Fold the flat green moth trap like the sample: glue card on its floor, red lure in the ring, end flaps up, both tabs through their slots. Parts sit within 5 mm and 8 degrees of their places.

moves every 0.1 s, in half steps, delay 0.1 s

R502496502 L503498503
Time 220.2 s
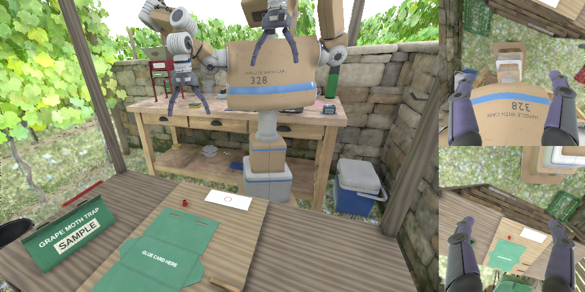C526 R469555442500600500600500496126t500426646i500574647e441469487 L549515444500600500400500504126t500575646i500426647e604451485

hold
R496496501498504500500
R484494500494510499500
R467494499491516496500e477512532
R457496499487522493500e470518543
R449498499485528493500e463528549
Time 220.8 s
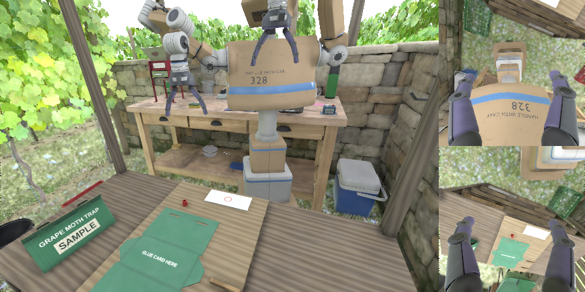C526 R465555442502600497599498490126t500426646i500574647e438470490 L549515444500600500400500504126t500575646i500426647e604451485

R444502502484532490500e459538556
R442512504483534486500e453554563
R450522503484534482500e454566558
R463536502484532478500e456582552
R480548498485530476500e460594540
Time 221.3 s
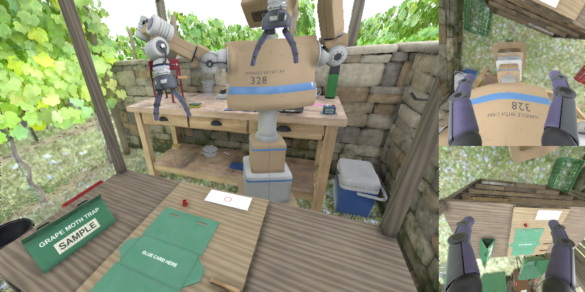C526 R451558441511598481592483465126t500426646i500574647e427482505 L549515444500600500400500504126t500575646i500426647e604451485

R502560490488524473500e464610525
R529566480490518473500e473616502
R554568469493508474500e483616476
R581566459495500476500e492616453
R599556452494492480500e505602433
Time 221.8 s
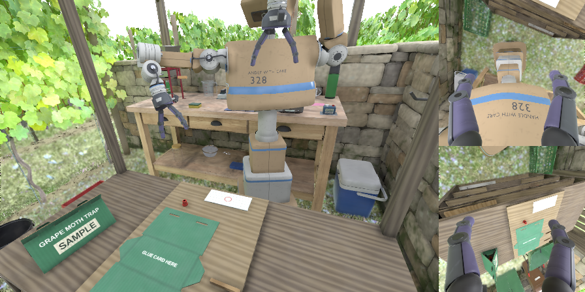C526 R454573436530590469577458451126t500426646i500574647e418510509 L549515444500600500400500504126t500575646i500426647e604451485

R616542446495484487500e517584416
R624530448493476492500e526562403
R628516450492472500500e536542393
R620508457490470506500e541522396
R606500464491470512500e547504400
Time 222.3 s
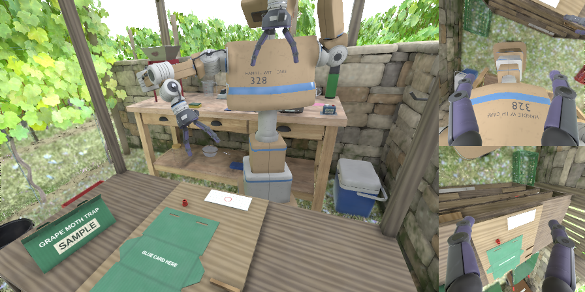C526 R483584423544585471578448466126t500426646i500574647e424530487 L549515444500600500400500504126t500575646i500426647e604451485

R595496470488470516500e549490406
R579492475487472520500e549478417
R564490479487476520500e544472432
R549490484487480520500e541470444
R536490487490484516500e534470456
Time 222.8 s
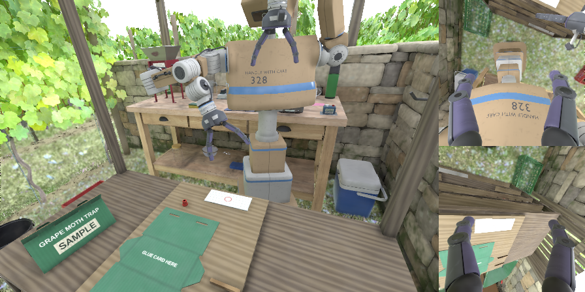C526 R506584415539588473590458492126t500426646i500574647e436527464 L549515444500600500400500504126t500575646i500426647e604451485

R523490491493490513500e525478471
R515492495494494509500e519484480
R508494500497496505500
hold
R502496500
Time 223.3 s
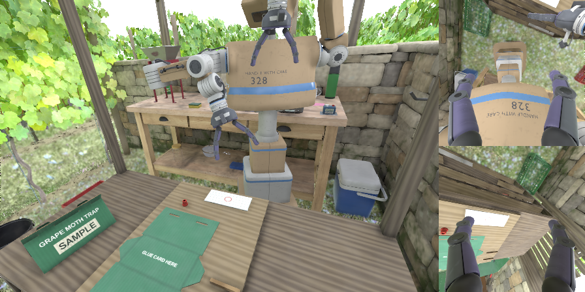C526 R511583413532590471594467502126t500426646i500574647e443521457 L549515444500600500400500504126t500575646i500426647e604451485

hold
hold
hold
hold
R505494505
hold
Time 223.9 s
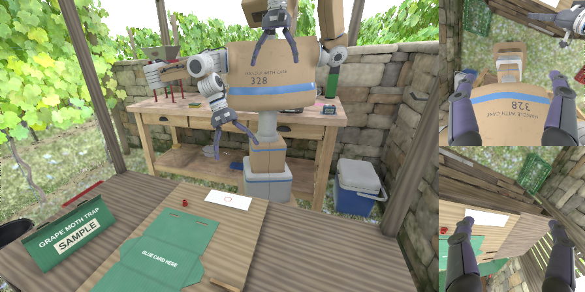C526 R511583413532590471594467503126t500426646i500574647e443521457 L549515444500600500400500504126t500575646i500426647e604451485

hold
hold
R510496500500500502500t500509500i500491500 L514514491500478502500t500491500i500510500
R516494500503500505500t500512500i500488500e520486482 L525532479499452504500t500488500i500512500
R525494499505502507500t500511500i500489500e530478474 L536546469501434504500t500489500i500511500e518502463
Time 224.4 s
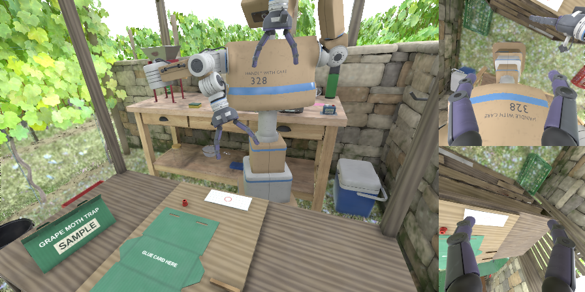C526 R512583413531590471595468503122t500431647i500569647e443521456 L550517443499600500400499494122t500570647i500432647e604451485

R527494498504502509500t500508499i500490499e538474469 L541554464501422504500t500492500i500510500e524510446
R529496498506502510500t500506500i500489500e542472468 L544562459503414505500t500493500i500511500
R531492497506500510500t500506500i500489500e546464469 L547566453503404505500t500494500i500511500
R536492496506500511500t500506500i500488500e552458469 L552572452503396503500t500494500i500511500
R538492496508502512500t500507500i500489500e556462469 L554574451505394503500t500494500i500511500
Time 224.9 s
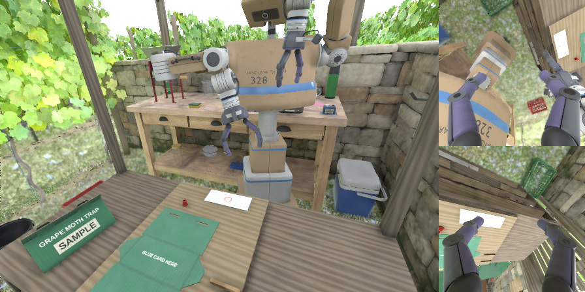C526 R519582412524594475597476500092t500443646i500552647e453514449 L561532432495600501431497427091t500556646i500448647e613453472

R537494498508502512500t500507500i500489500e561462473 L554576449507390506500t500493500i500504500
R540492497508502512500t500508500i500488500e567458476 L557578445507386506500t500492500i500504500
R538494496508500512500t500508500i500488500e568458480 L557580447509386504500t500492500i500503500
R538492496508500512500t500508500i500488500e567464484 L554578449511388505500t500501500i500505500
R535492498506502511500t500508500i500489500e572466487 L552576448511390505500t500491499i500522497
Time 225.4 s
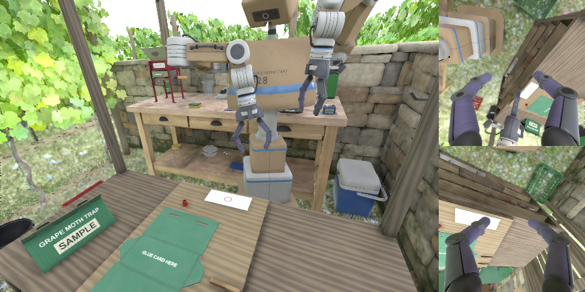C526 R528581410513597482599486498063t500455646i500535647e469503443 L575553418490599501523504403072t500545646i500457647e625464454

R535494498506502511500t500509500i500495500e572470491 L550572450511396505500t500499500i500501500
R533494497506500510500t500512500i500495500e567476494 L547568453511400505500t500497500
R529494496506500510500t500512500e562482497 L544564457511408505500
R525494499504500509500t500503499i500493498e555486500 L539556464512420503500t500499500
R520494500505502507500t500512496i500479493e551488501 L534548469510430502500
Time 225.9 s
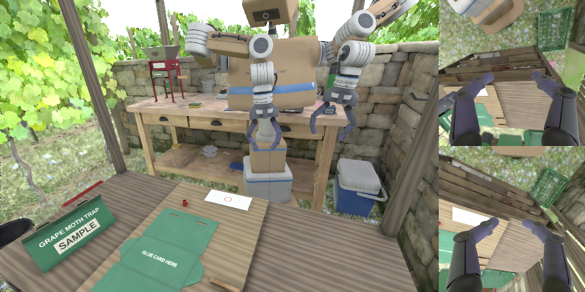C526 R536580409504599487600496497038t500471646i500526647e486496441 L587572405484599501589515457067t500543646i500460647e636480442

R518496500503502505500t500504499i500495499e543492501 L526538473508442502500
R514496501503500505500t500513497i500487496e536494502 L521530478506454501500
R508498502t500498502i500512503e520496502 L512516490504474501500
R502496502i500511503
hold
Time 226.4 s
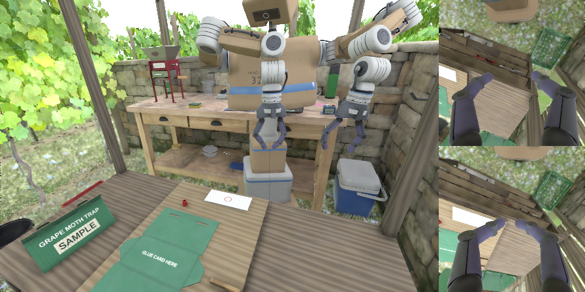C526 R540580409500599489600500496021t500479644i500516644e496493442 L593580400482598501598518496067t500542646i500459647e640489438

L497496503498500500500
hold
hold
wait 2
R497498503 L499496504
R495498503 L499494506
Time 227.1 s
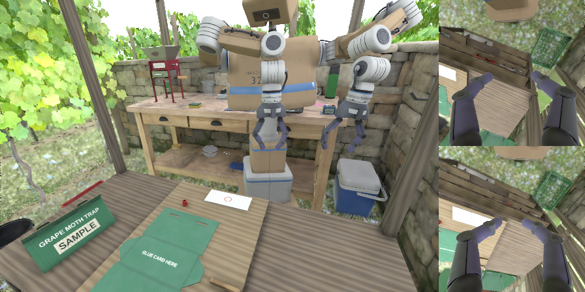C526 R540580409500599489600500496033t500475646i500525647e496493442 L593580400483598500598517496067t500542646i500459647e641489438

R495498503
hold
hold
hold
B503498497
B508495491
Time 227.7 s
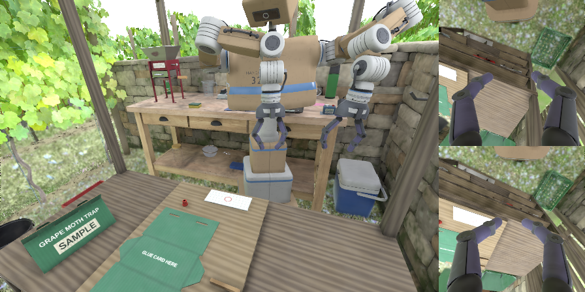C526 R539580409500599489600500496033t500475646i500525647e495493442 L592580400483598500598517496067t500542646i500459647e641489438

B515491483
B522486475
B529482468
L496498501 B534479463
B537476458
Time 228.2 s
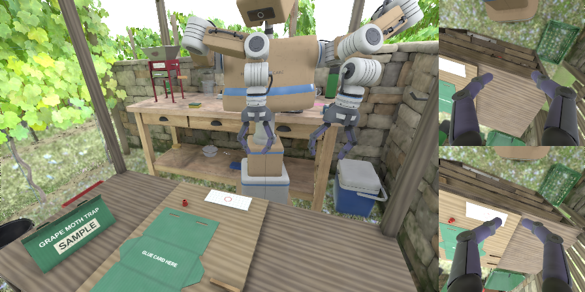C526 R524580401499599489599500488034t500475646i500525647e485493438 L576580388483598502598517488067t500542646i500459647e629489425

B540474454
B541473454
B541473454
B540474456
B536477459
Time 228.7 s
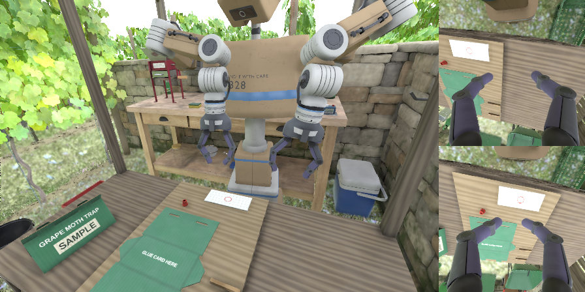C526 R491580389497599490596500472034t500475646i500525647e459493432 L541580368483598505595517473067t500542646i500459647e600489396

B532480464
B528482469
B522487476
B515491483
B507495491
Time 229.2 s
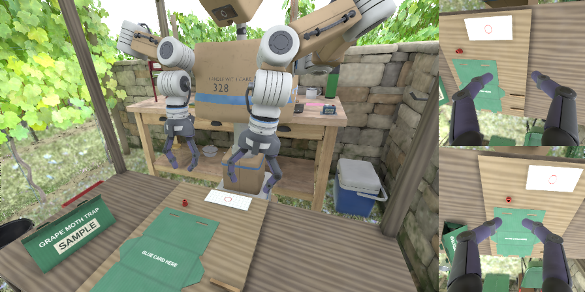C526 R467580384496599490592500462034t500475646i500525647e439493430 L514580357484599506591517462067t500542646i500459647e575489377

hold
hold
R502498502
hold
hold
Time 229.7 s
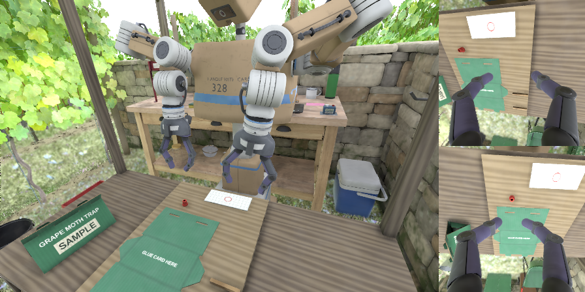C526 R466580384496599490592500461034t500475646i500525647e436493430 L512579357484598506591517461067t500542646i500459647e571489375

hold
hold
R501516504 L501508504
R500536502 L501522504
R500558502 L501536504
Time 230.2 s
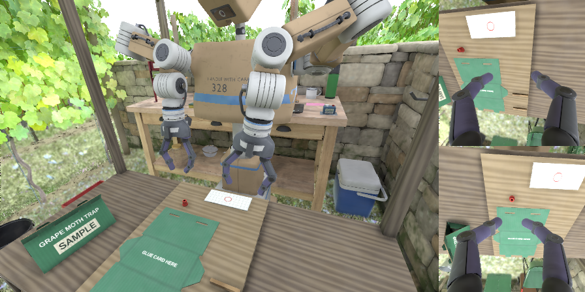C526 R466582384496599490592500461034t500475646i500525647e436493430 L512581357484598507591517461067t500542646i500459647e571489375

R500568502 L501540504
R500576502 L501538504
R500572502 L501528504
R499560504 L501514504
R499544504
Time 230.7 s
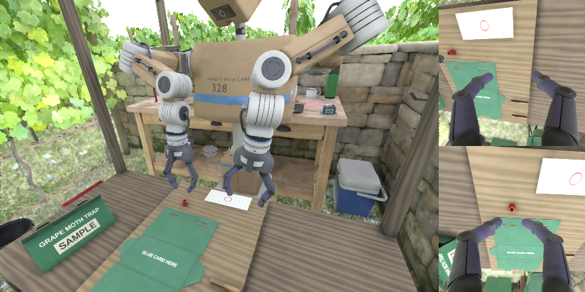C526 R466600384496599491592500461034t500475646i500525647e437505427 L512590357484598507591517461067t500542646i500459647e570496373

R500522502
hold
hold
hold
R499506504t500505500i500495500
R499514504
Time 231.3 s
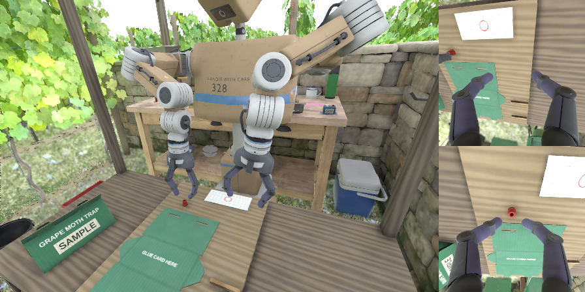C526 R465605383496599490592500461033t500475646i500525647e437510426 L512591357484598507591517461067t500542646i500459647e570496373

R499520504i500495500
R502520502t500505500i500495500
R501520504i500495500
R499518504t500504500i500495500
R498512502t500504500i500494500
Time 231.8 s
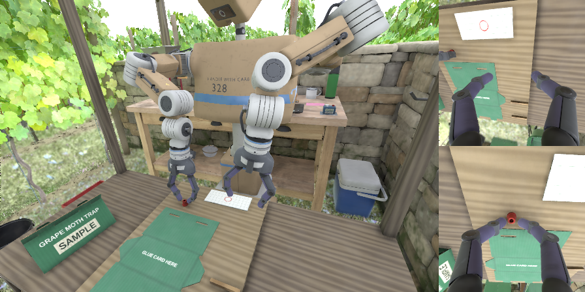C526 R466611384496599490592500461018t500483646i500517647e438513426 L512591357484598507591517461067t500542646i500459647e570496373

R500508502t500504500i500495500
Rt500504500i500494500
Rt500501500i500497499 L501498504500502500500
Rt500504498i500493497 L497502516498516502500
Rt500507497i500488495 L492510527495536505500
